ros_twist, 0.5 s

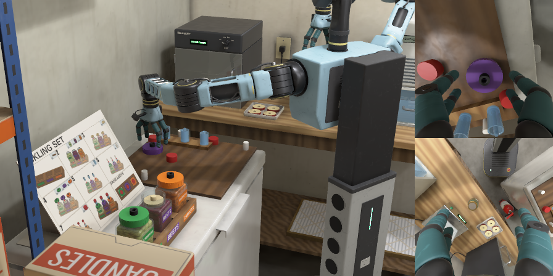R 348 -219 358, 0 0 -100, 0 100 0, 112, tips 19 -66 131, 19 66 131, -19 66 131, -19 -66 131. L 532 434 60, -1 -1 -100, 96 27 -1, 84, tips 19 50 131, 19 -50 131, -19 -50 131, -19 49 131. Base. Camera -1202 1355 905, 76 -51 -40, -56 -83 0

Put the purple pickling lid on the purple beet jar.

right_twist: {linear: {x: -0.001, y: 0.000, z: 0.000}, angular: {x: 0.00, y: 0.00, z: 0.00}}
right_gripper: {position: 0.112}
right_thumb: {thumb_x: 0.000, thumb_y: 0.000, thumb_z: 0.000}
right_index: {index_x: 0.000, index_y: 0.000, index_z: 0.000}
right_middle: {middle_x: 0.000, middle_y: 0.000, middle_z: 0.000}
right_ring: {ring_x: 0.000, ring_y: 0.000, ring_z: 0.000}
left_twist: {linear: {x: 0.001, y: 0.000, z: -0.037}, angular: {x: 0.01, y: -0.02, z: 0.00}}
left_gripper: {position: 0.084}
left_thumb: {thumb_x: 0.000, thumb_y: 0.000, thumb_z: 0.000}
left_index: {index_x: 0.000, index_y: 0.000, index_z: 0.000}
left_middle: {middle_x: 0.000, middle_y: 0.000, middle_z: 0.000}
left_ring: {ring_x: 0.000, ring_y: 0.000, ring_z: 0.000}
cmd_vel: {linear: {x: 0.000, y: 0.000}, angular: {z: 0.000}}
